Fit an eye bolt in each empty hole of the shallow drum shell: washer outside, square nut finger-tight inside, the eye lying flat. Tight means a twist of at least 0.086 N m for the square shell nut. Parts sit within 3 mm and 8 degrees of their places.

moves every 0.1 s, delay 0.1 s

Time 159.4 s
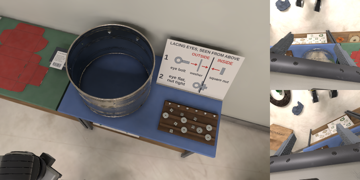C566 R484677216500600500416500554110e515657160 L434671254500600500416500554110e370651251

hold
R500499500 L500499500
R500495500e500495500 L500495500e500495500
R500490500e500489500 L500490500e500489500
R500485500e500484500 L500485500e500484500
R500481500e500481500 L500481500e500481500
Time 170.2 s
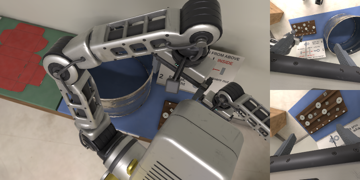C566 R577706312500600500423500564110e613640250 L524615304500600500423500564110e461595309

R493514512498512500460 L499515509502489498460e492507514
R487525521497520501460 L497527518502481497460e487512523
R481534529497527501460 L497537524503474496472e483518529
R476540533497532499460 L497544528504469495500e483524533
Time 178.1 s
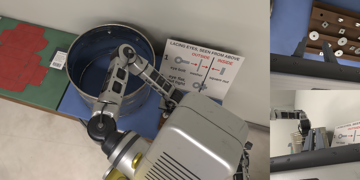C566 R589720308441450563573500568006e601724208 L543760331500600500596500471042e488668359

L499508500
L499515500
L498520499
L498520499
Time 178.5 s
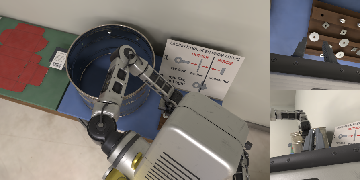C566 R589720308441450563573500568006e601724208 L543763331500600500596500471042e488670358

L499515500
L499508500
L500503500
L500501500
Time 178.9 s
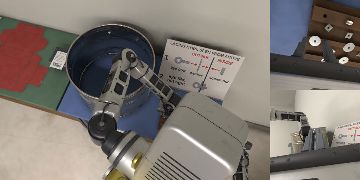C566 R589720308441450563573500568006e601724208 L542769330500600500596500471042e489674358

hold
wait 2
L500501500
L500503500
L500504500
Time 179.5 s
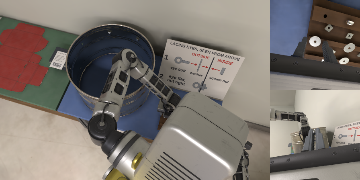C566 R589720308441450563573500568006e601724208 L542770331500600500596500471042e489674358

L500504500
L500503500
L500500500
hold
hold
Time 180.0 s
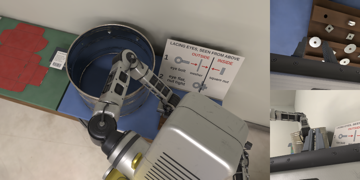C566 R589720308441450563573500568006e601724208 L542771330500600500596500471042e489675358

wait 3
L500500500500500500460
L500500500500500500460
L500500500500500500490
L500500500500500500490
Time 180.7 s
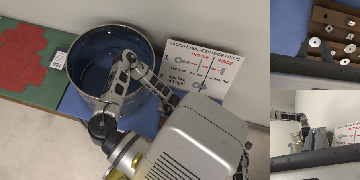C566 R589720308441450563573500568006e601724208 L542771330500600500596500471031e489675358

L500500500500500500490
L500497500500501499500
L500492500499502499500
L502480499496507495500
L504467497493515491500
L511457495490525485500
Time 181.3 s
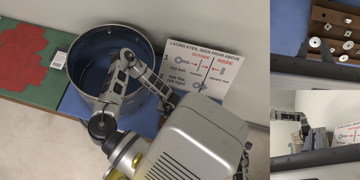C566 R589720308441450563573500568006e601724208 L543765330505600496593493463031e483670359

L520450492487532479500
L530449490488535474500
L538450487490535470500
L542450487493534467500
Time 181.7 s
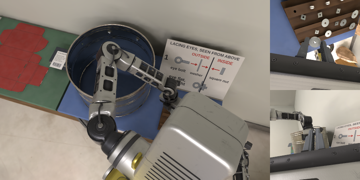C566 R589720308441450563573500568006e601724208 L551746327527593474564463433031e473666360

L543450487495532465500
L542452487497528464500
L539455488499524464500
L530464491500518470500
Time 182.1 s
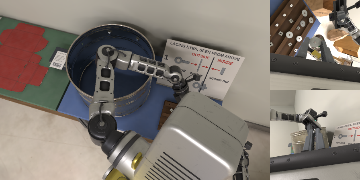C566 R589720308441450563573500568006e601724208 L569724321550569448502439421031e471673360

L520475494500512479500
L511487497500506489500
L504496498500502496500
hold
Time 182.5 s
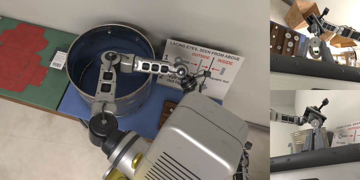C566 R589720308441450563573500568006e601724208 L579712318559551437467444424031e475680359

hold
L503503497
L507506493
L511510488
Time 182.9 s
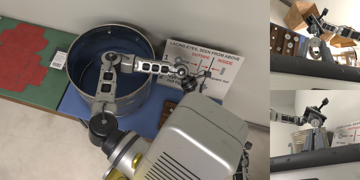C566 R589720308441450563573500568006e601724208 L579712317559550437466444424031e475680358

L514511486
L512510488
L508508491
L504504495
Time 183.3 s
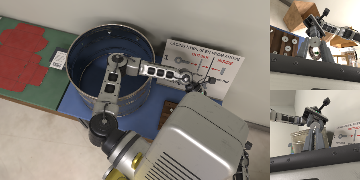C566 R589720308441450563573500568006e601724208 L585717312559550437466444424031e482683357

hold
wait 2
L501500499
L502500498
L502501498
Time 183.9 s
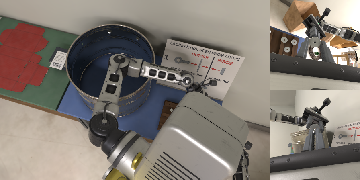C566 R589720308441450563573500568006e601724208 L586717311559550437466444424031e483683357

L502501498
L503502497e503498500
L503502497e504498500
L503502497e502499500
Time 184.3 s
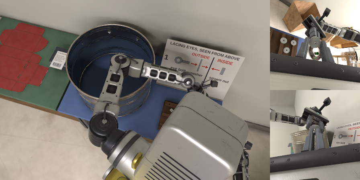C566 R589720308441450563573500568006e601724208 L587718310559550437466444424031e484683357

L502502498
L502501498
hold
L500500500
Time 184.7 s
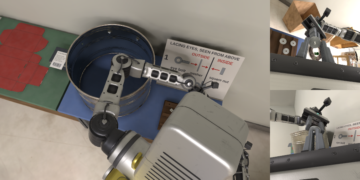C566 R589720308441450563573500568006e601724208 L588719309559550437466444424031e485683357

hold
L500500500500500500515
L500500500500500500511
hold
hold
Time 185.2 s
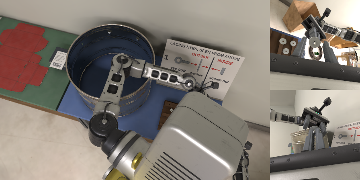C566 R589720308441450563573500568006e601724208 L588719309559550437466444424042e485683357

hold
L498498502
L495496505
L490495509500499501500
L486497511500498504500
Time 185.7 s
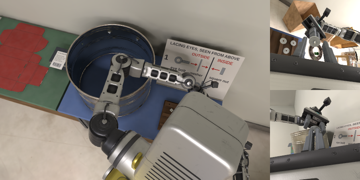C566 R589720308441450563573500568006e601724208 L587718310559550437466444424042e484682357

L481506510501495510500
L475519509503492517500
L470533507505487525500
L467543504506483531500
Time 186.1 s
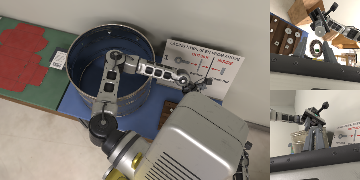C566 R589720308441450563573500568006e601724208 L578721314555560442480442421042e478677359

L466547503508479532500
L466548504510477531500
L472546505511475529500
L479543505513474527500
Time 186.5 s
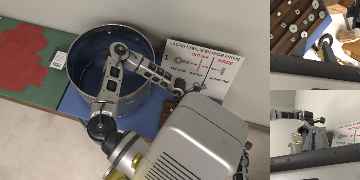C566 R589720308441450563573500568006e601724208 L562744316531590469537458417042e487664359

L487537505514475524500
L492531504514477520500
L495522502511483514500
L498514501507489508500
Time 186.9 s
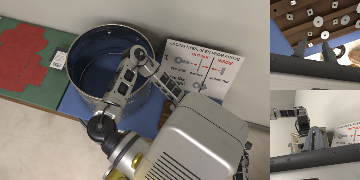C566 R589720308441450563573500568006e601724208 L557758318508599493570489429042e501665355

L499507501503495504500
hold
hold
L500499499500500500500
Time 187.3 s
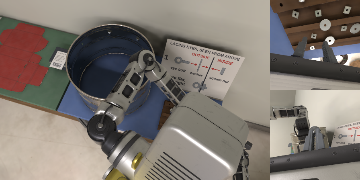C566 R589720308441450563573500568006e601724208 L556762319500600500577500436042e506667352

hold
hold
L500508501500500500483
L499517501e503509498
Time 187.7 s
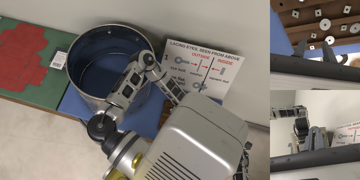C566 R589720308441450563573500568006e601724208 L556762319500600500577500436037e506667352

L498522500e504512497
L498523500e503513497
L499517501
L499510501
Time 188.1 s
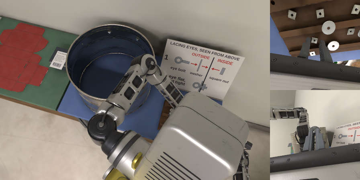C566 R589720308441450563573500568006e601724208 L555772319500600500577500436025e508672351

L500504500
hold
L500500500
hold
L500500500500500500475
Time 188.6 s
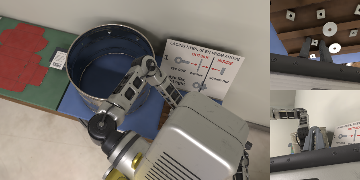C566 R589720308441450563573500568006e601724208 L555773319500600500577500436025e508673350

hold
L500500500
hold
L500499500
L500496500499499500500
